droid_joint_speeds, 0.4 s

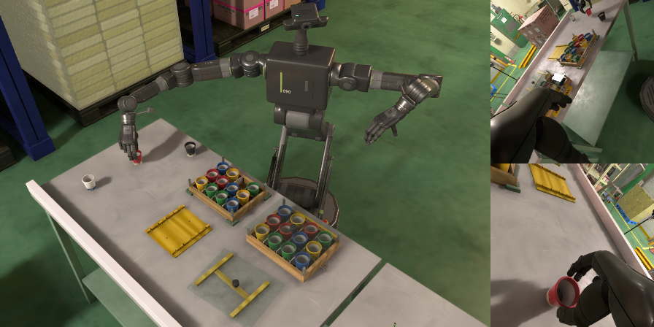R joints 65 73 -59 50 109 -63 -52, 487 -634 909, 1 0 -100, 95 32 0, 51, tips 15 13 125, 24 80 125, 7 79 126, -10 40 66, -21 39 59. L joints -11 92 41 103 123 -87 -39, 352 398 1118, 0 1 -100, -50 87 0, 96, tips 15 12 123, 21 -106 124, 4 -106 125, -13 -107 122, -28 -104 102. Torso joints 281. Base. Camera 1854 385 2265, -70 -26 -66, -31 95 -4

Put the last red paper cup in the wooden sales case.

[-0.01, 0.00, 0.00, 0.00, 0.00, 0.01, 0.00, 0.59, 0.000, 0.004, 0.000, 0.000, -0.015, 0.000, 0.000, -0.017, 0.000, 0.000, 0.000, 0.000, 0.000, 0.000, 0.000, 0.00, 0.00, 0.00, 0.00, 0.00, 0.00, 0.00, 0.00, 0.000, 0.000, 0.000, 0.000, 0.000, 0.000, 0.000, 0.000, 0.000, 0.000, 0.000, 0.000, 0.000, 0.000, 0.000, 0.000, 0.000, 0.000, 0.000]
